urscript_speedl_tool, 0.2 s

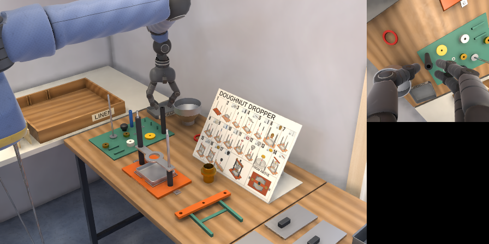R -121 878 1786, -5 100 0, -99 -5 -11, 35, tips 0 -29 176, 15 28 178, -15 28 178. Base. Camera 1036, -2 48 88, 100 3 0

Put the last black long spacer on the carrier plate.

speedl(in_tool([-0.004, -0.006, 0.101, 0.00, 0.00, 0.00]), a=5)
rq_move(204)
set_thumb([0.000, 0.000, 0.000])
set_index([0.000, 0.005, 0.000])
set_middle([0.000, 0.000, 0.000])
set_base([0.000, 0.000, 0.00])
